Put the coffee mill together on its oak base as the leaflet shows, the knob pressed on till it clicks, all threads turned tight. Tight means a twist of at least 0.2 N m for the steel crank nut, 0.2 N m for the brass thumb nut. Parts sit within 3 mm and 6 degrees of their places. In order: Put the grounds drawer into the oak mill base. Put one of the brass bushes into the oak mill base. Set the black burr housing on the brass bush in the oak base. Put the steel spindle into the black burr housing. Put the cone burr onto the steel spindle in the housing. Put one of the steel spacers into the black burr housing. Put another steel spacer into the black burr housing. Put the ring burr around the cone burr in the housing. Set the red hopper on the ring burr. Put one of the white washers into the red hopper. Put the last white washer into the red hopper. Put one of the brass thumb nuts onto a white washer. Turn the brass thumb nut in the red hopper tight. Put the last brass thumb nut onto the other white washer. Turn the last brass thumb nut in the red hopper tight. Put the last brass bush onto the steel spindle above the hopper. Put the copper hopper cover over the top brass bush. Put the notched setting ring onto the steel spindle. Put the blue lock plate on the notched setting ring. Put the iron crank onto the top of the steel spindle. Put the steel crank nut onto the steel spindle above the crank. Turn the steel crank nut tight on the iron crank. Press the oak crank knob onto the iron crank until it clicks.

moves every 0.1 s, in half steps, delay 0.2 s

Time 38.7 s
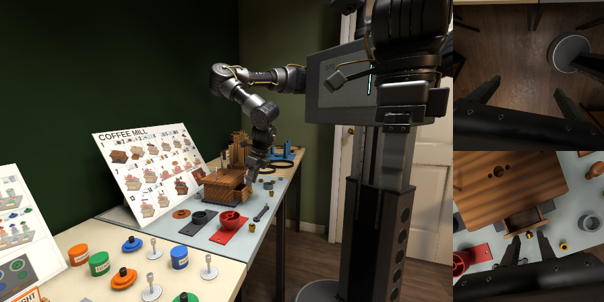C511 R521574451476596515552500585034e496469464 L559525323500600500565500576110e608432296

R500502500500500500500
hold
hold
R500518500
R500538500
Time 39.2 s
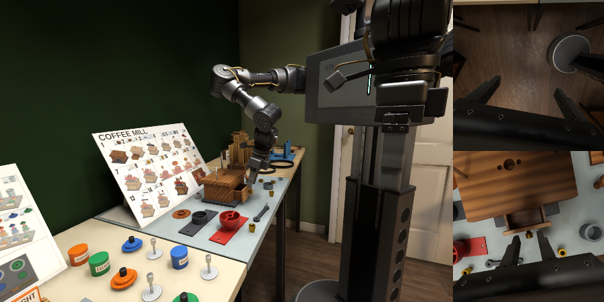C511 R521575451474596513545500590034e497470462 L559525324500600500565500576110e608432296

R500548502500498500500
R498546502
R500536502
R500524500
R498512500
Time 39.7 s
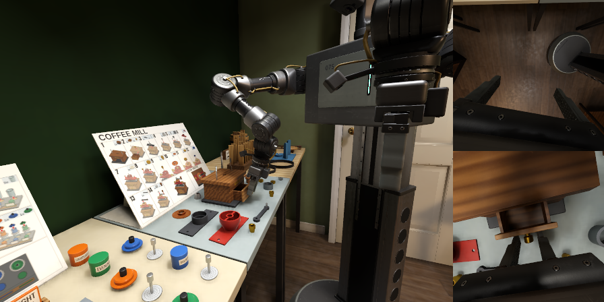C511 R521585451474596513544500590034e497479462 L559525324500600500565500576110e608432296

R496504502
hold
R498500502
hold
R500500502500500500466
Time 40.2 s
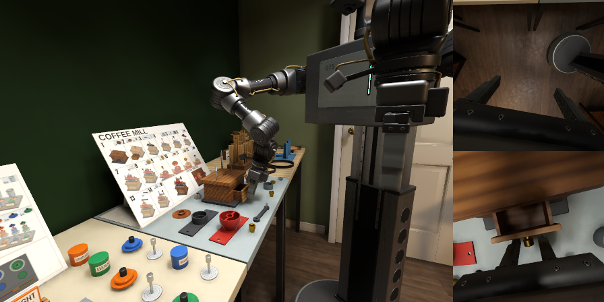C511 R521587452474596513544500590034e497482464 L559525324500600500565500576110e608432296

hold
R500498500
hold
hold
hold
hold
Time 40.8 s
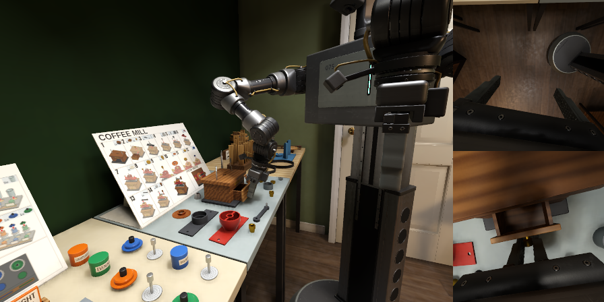C511 R521587452474596513544500590016e497482464 L559525324500600500565500576110e608432296

hold
R477500511
R459498522e483502561
R461498520e483504561
R477500513
R488500507
R492498504
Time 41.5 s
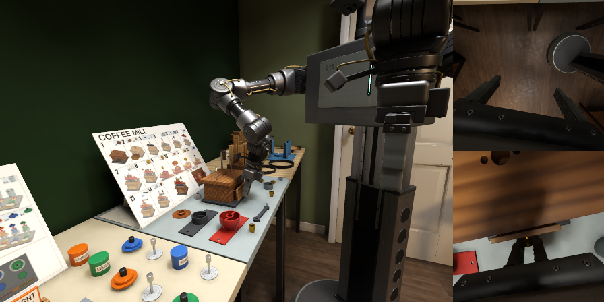C511 R515587455474596513544500590016e495482473 L559525324500600500565500576110e608432296

R494498502
hold
hold
hold
hold
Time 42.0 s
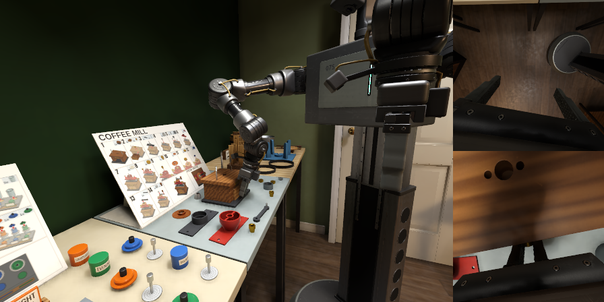C511 R512587456474596513544500590016e494481476 L559525323500600500565500576110e608432296

R502500500500500500515
hold
hold
hold
R502488498
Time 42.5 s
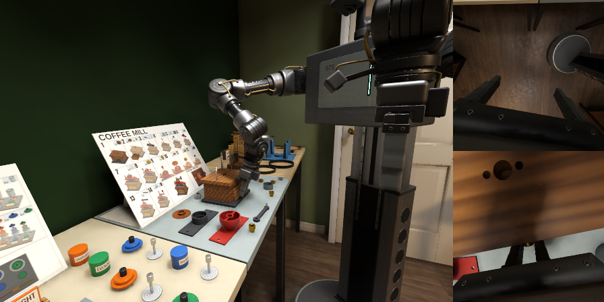C511 R513587456474596513544500590028e494481476 L559525324500600500565500576110e608432296

R508468496
R512452495
R514448493
R512440495
R506424496
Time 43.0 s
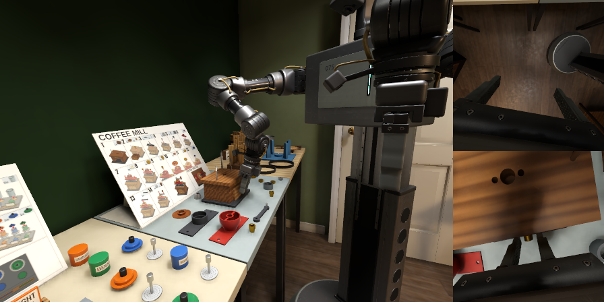C511 R514581455474596513544500590031e494477474 L559525324500600500565500576110e608432296

R500408500e504408498
R500404500e512382493
R500404500e518380499
R502406500e519394513
R502426500
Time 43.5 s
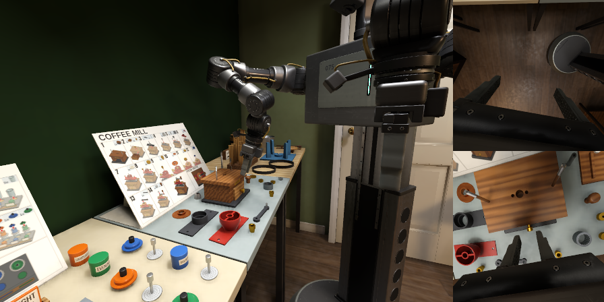C511 R515561454474596513544500590031e495457472 L559525324500600500565500576110e608432296

R500464502
R498492502
hold
hold
hold
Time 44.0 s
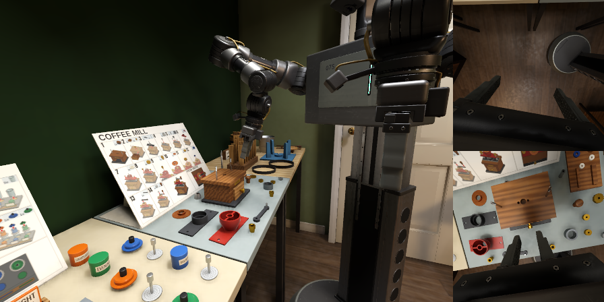C511 R516546454474596513544500590031e498441475 L559525324500600500565500576110e608432296

hold
B500500503
B500500514
B500500529
R502500496 B500500543
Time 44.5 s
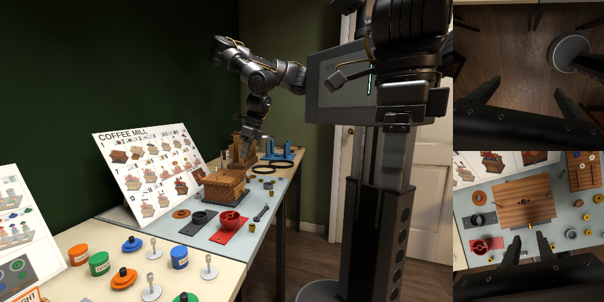C511 R515546454474596513544500590031e498441474 L559525323500600500565500576110e609432296

L507500495 B500500555
B500500563
R502498498 L504500499 B500500568
B500500571
B500500570
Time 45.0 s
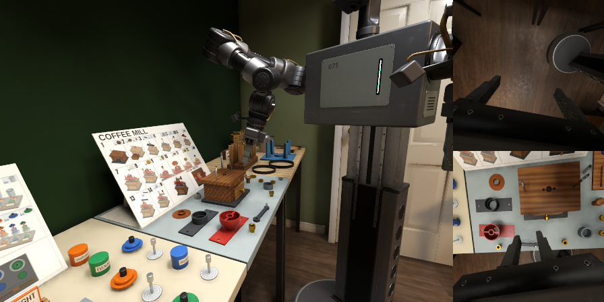C511 R515546434472596508528500596031e495441451 L581525313500600500551500586110e634432294

B500500566
R500500500 B500500558
B500500549
B500500536
R498500503 B500500521
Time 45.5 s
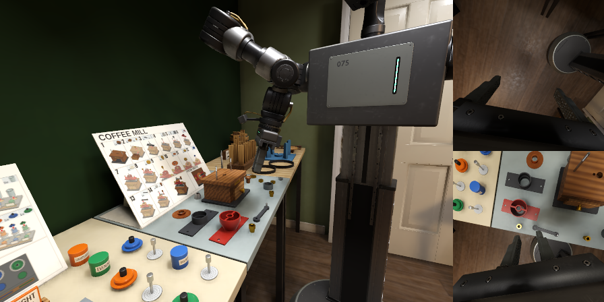C511 R521546405471596501503500600031e497441417 L615525305500600500527500596110e672432300

L495498501 B502500507
R495500504 B509500500
L494500501 B521500499
B533500500
R496504491 B545500500
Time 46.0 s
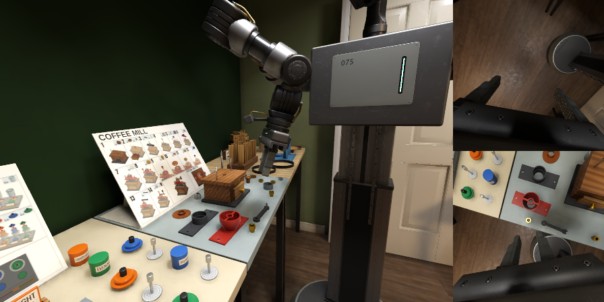C511 R524546397471596499495500600031e498441406 L625525303500600500520500598110e681432303

B553500500
B559500500
B560500500
B559500500
B556500500
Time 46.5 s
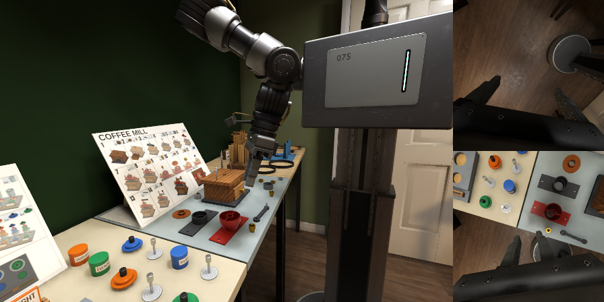C511 R508546376471596499495500600031e484441385 L609525282500600500520500598110e666432282

B549500500
B541500500
B529500500
B516500500
L505496508 B505500499
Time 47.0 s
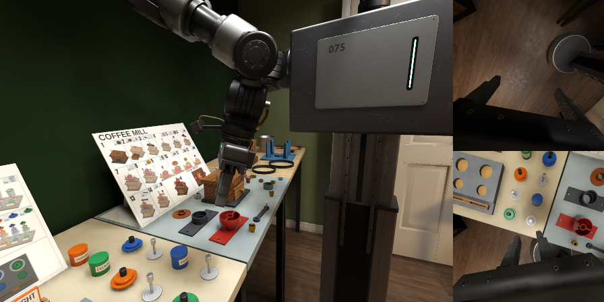C511 R491546352471596499495500600031e467441362 L592526259500600500520500598110e649432259

B500500495
B499500488
B500500481
B500500474
B500500468
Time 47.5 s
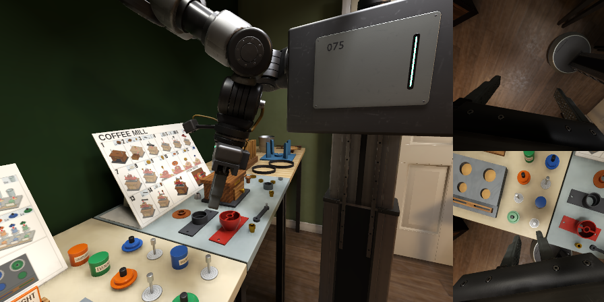C511 R489546352471596499497500600031e464441361 L589525257500600500522500598110e645432255

R498500504 L496498503 B500500461
B500500456
B500500450
B500500445
B500500440
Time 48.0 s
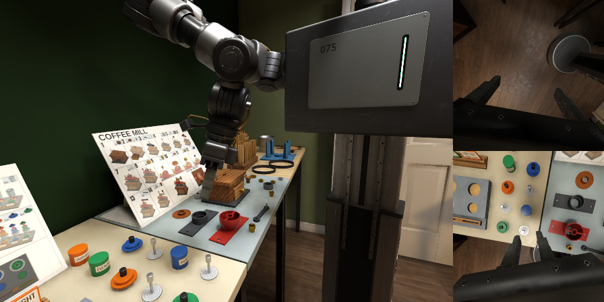C511 R484546366471596503510500600031e460441379 L570525258500600500534500594110e626432250

B500500435
R499500502 B500500431
L500498502 B500500428
R502500502500502500500 B500500425
L500500502 B500500422
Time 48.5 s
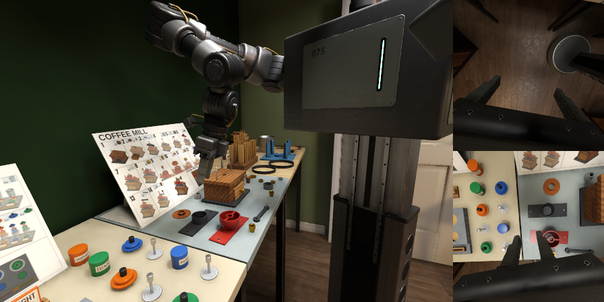C511 R480546393473596510533500594031e461441411 L538525268500600500555500583110e591432247

B500500420
R500500502 B500500419
B500500416
B500500416
B500500415
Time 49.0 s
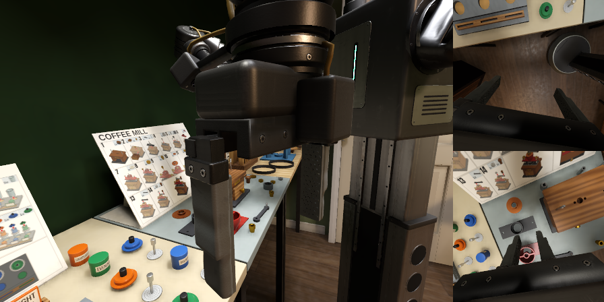C511 R485546427477596518560500580031e471441450 L503526291500600500578500563110e547432255

B500500417
B500500418
B500500421
B500500421
B500500425
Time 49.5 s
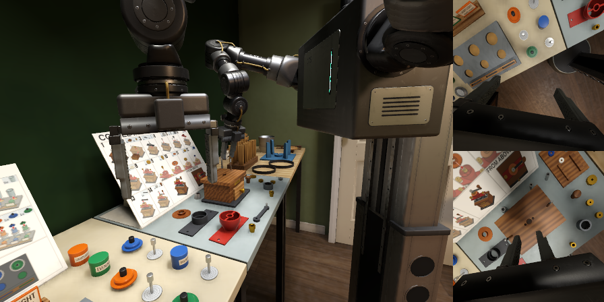C511 R500546461484596524582500557031e495441486 L475525325500600500593500536110e505432277

B500500427
B500500432
B500500436
B500500440
B500500446
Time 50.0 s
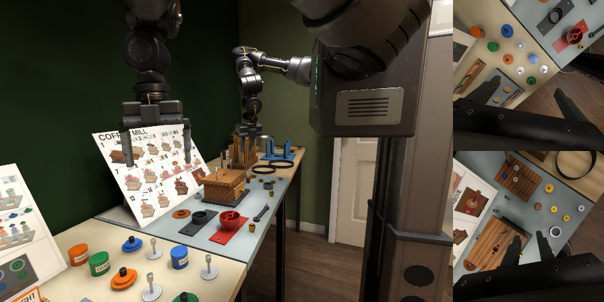C511 R523546485491596528595500531031e525441511 L460525362500600500600500508110e476432307

B500500451
L500500497 B500500456
R498500499 B500500462
B500500468
B500500474
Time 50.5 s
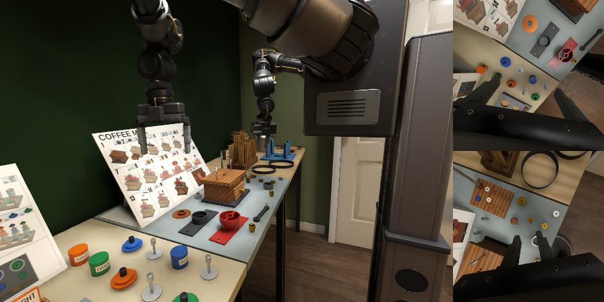C511 R543546497497596529599500512031e550441523 L456525390500600500599500487110e460432333

R499498497 B500500481
R499498497500498500500 B500500488
L500500496
R498500499
hold
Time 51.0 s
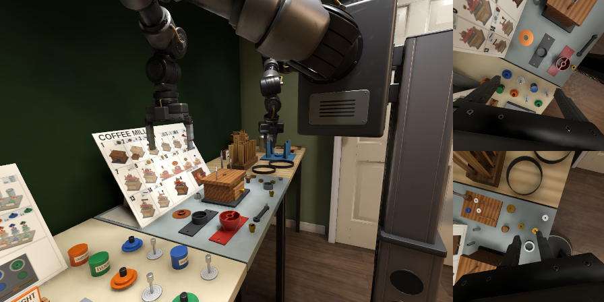C511 R552546501499596529600500503031e561441526 L457525402500600500598500479110e455432345

hold
hold
hold
R495530462491500499500
R488560426484498500500
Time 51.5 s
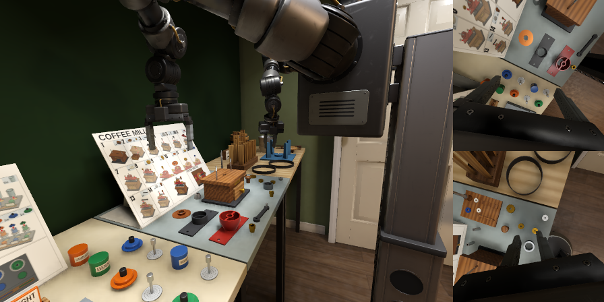C511 R552546501499596529600500503031e562441526 L457525402500600500598500478110e455432345

R484574406479498499500
R484574406479498499500
R485574407479498499500
R488574407479498499500e461584468
R488572411479498499500e471582471 Le500500500
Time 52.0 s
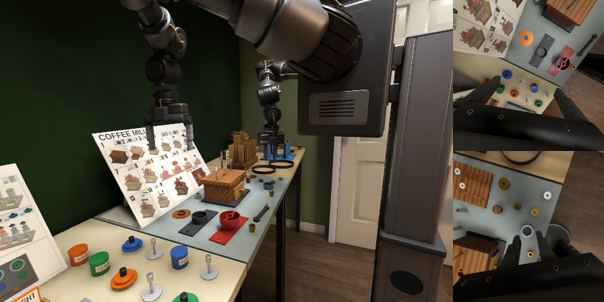C511 R549560484500599517600500504031e552456521 L456525402500600500598500478110e455432345

R486574415481498500500e477582472
R488564435487498499500e486576473
R492550458e487552478
R498528480499500502500e494532487
Re498510496
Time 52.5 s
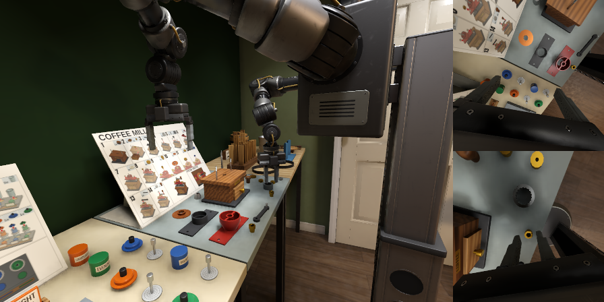C511 R545579462501600501600499506031e544477514 L457525402500600500598500478110e455432345

hold
hold
hold
hold
R502520501
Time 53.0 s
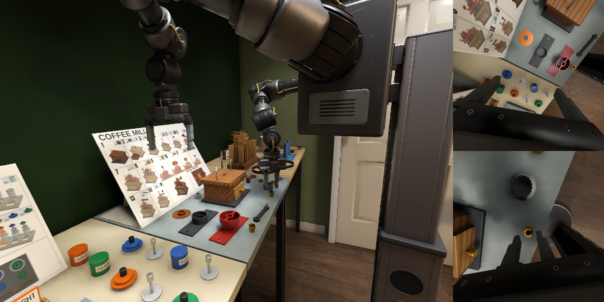C511 R545582460500600500600500506031e543481512 L457525402500600500598500478110e455432345

R502538501
R502536501
R501520503
hold
hold
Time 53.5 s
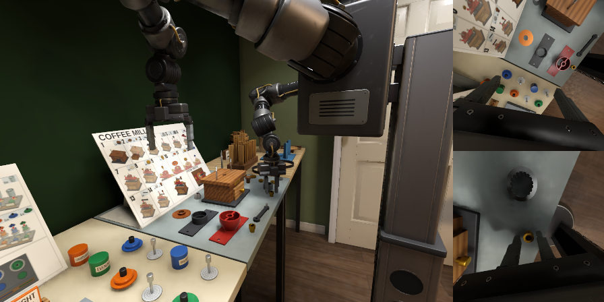C511 R545588460500600500600500506031e544486512 L457525402500600500598500478110e455432345

hold
R500500500500500500480
hold
hold
hold
hold
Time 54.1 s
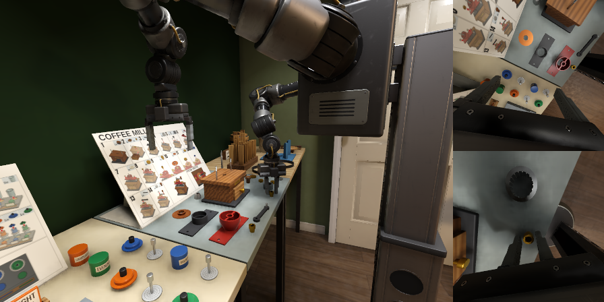C511 R545589460500600500600500506021e544487512 L457525402500600500598500478110e455432345

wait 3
R500470500
R497438501
R487412502e489414503
R471402501
R444408504
